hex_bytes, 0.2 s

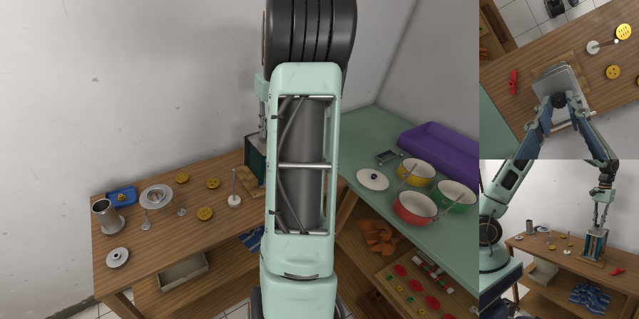R 95 432 630, 0 100 1, -96 0 -29, 25. Base. Camera 668, 0 66 75, 100 0 0

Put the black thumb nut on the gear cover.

7FD80A80081180371CBC5800800800
